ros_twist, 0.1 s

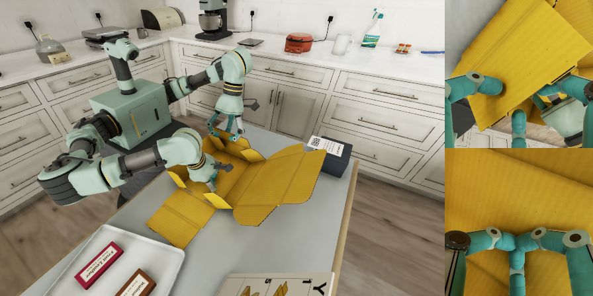R 528 -110 14, 4 40 -92, -17 -90 -40, 0, tips 0 -11 132, 7 0 130, -6 1 130. L 520 -12 136, 0 -28 -96, 97 -23 7, 41, tips 0 28 132, 25 -14 133, -24 -14 132. Base. Camera 812 -484 555, -41 64 -64, 84 54 -1

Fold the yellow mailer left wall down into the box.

right_twist: {linear: {x: 0.000, y: 0.000, z: 0.000}, angular: {x: 0.00, y: 0.00, z: 0.00}}
right_gripper: {position: 0.000}
right_thumb: {thumb_x: 0.000, thumb_y: 0.000, thumb_z: 0.000}
right_index: {index_x: 0.000, index_y: 0.000, index_z: 0.000}
right_middle: {middle_x: 0.000, middle_y: 0.000, middle_z: 0.000}
left_twist: {linear: {x: -0.014, y: 0.102, z: 0.027}, angular: {x: -0.18, y: -0.23, z: -0.59}}
left_gripper: {position: 0.039}
left_thumb: {thumb_x: 0.000, thumb_y: 0.000, thumb_z: 0.000}
left_index: {index_x: 0.000, index_y: 0.000, index_z: 0.000}
left_middle: {middle_x: 0.000, middle_y: 0.000, middle_z: 0.000}
cmd_vel: {linear: {x: 0.000, y: 0.000}, angular: {z: 0.00}}
